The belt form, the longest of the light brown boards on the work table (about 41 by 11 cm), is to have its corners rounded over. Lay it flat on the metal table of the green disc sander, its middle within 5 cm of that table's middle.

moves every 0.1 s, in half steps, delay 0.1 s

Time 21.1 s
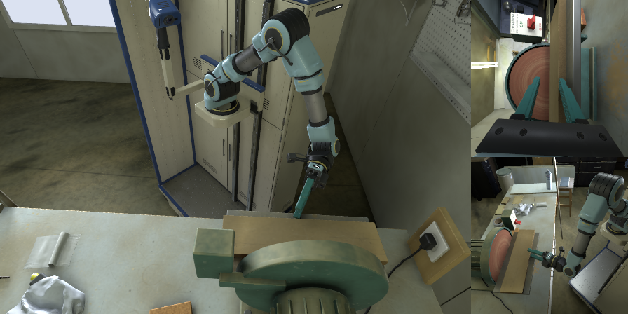C545 R545657357455519413509598517043e533569440

R502452549525500486520
R500450545528500486500
R502456538528500486513
R502464530524500487500
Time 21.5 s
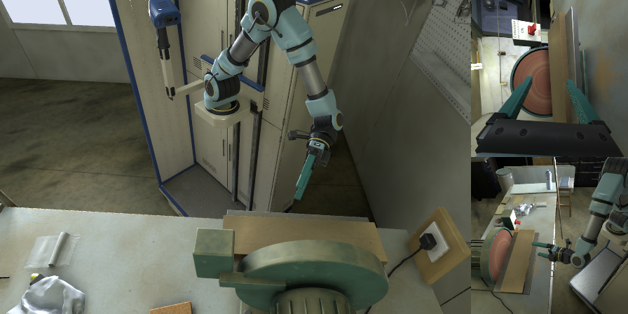C545 R546647366458536417516593532072e523556451

R502472521518500490500
R501486510
R500494503
hold
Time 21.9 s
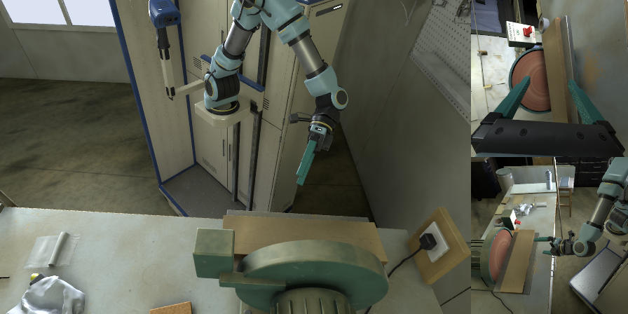C545 R546641371461550422523587544080e515550459

hold
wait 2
R497502500
hold
hold
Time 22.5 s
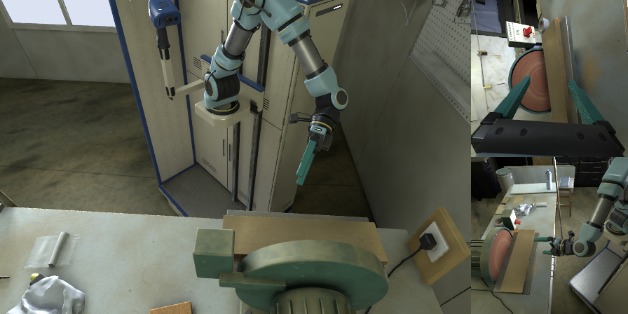C545 R546642371461550423522587544080e515550459

hold
hold
hold
hold
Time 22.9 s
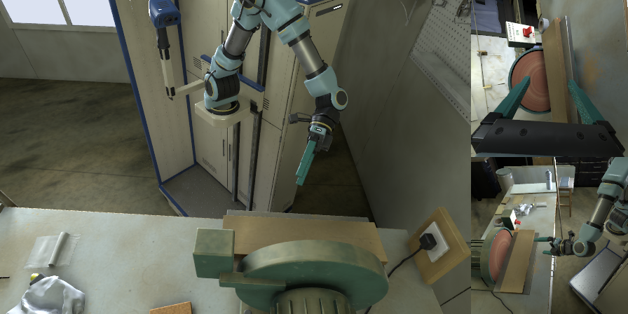C545 R546642371461550423522587544080e515550459

hold
hold
hold
hold
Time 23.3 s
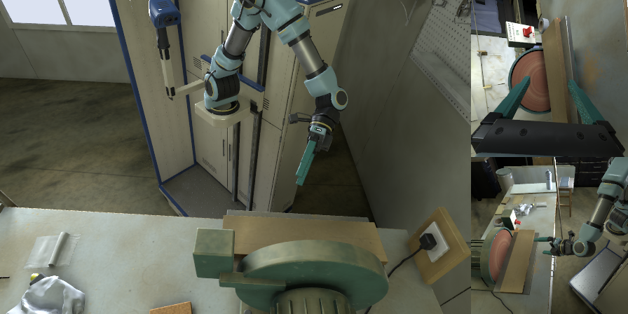C545 R546642371461550423522587544080e515550459

done
